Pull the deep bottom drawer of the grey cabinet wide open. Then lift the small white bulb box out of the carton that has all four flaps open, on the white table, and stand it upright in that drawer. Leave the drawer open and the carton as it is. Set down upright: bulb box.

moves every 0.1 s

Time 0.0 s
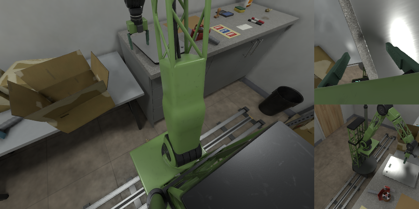C557 R471609433500600500586500551104e505479345

hold
R500498500
R500493500e500493500
R500486500e500485500
R500479500e500480499
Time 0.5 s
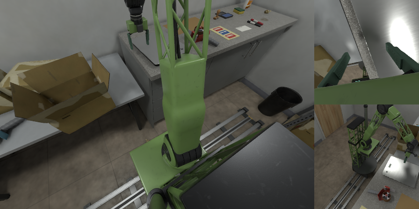C557 R471609433500600500586500551104e505480345

R500475500e501479497
R500476500e501479498
R500480500e500480500
R500481500e500480501
R500480500e500480501
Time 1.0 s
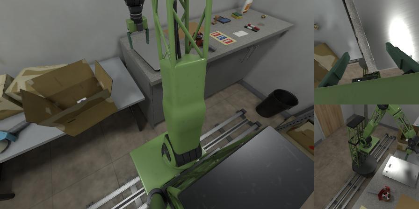C557 R471608433500600500586500551104e505479344

R500479500e500479500
R500480500e500479501
R500479500e500479500
R500480500e500480501
R500480500e500480500
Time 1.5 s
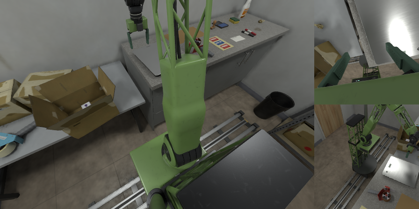C557 R471608433500600500586500551104e505479344

R500483500e499480501
R500488500e499483504
hold
hold
hold
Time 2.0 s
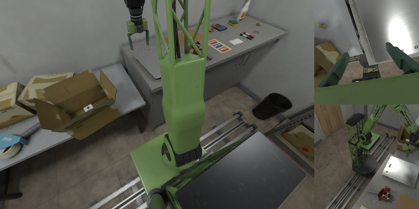C557 R471610433500600500586500551104e505479345

hold
R500499500
hold
B500502497
B500504490
B500508483
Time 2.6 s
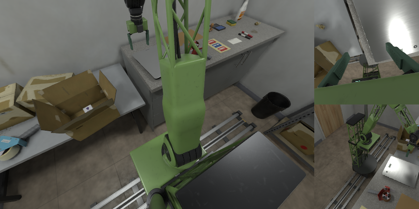C557 R471609433500600500586500551104e504479345

B500511476
B500515469
B499518463
B498522457
B498525451
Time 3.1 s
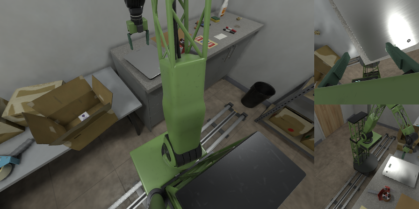C557 R471609433500600500586500551104e505479345

B496528445
B494532440
B493535436
B490538432
B487540427
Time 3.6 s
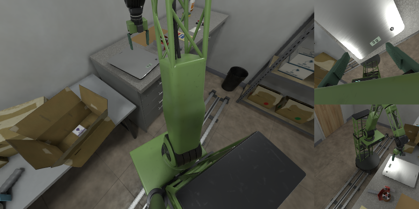C557 R471609433500600500586500551104e505479345

B484542424
B480543421
B477544419
B474544418
B470542417
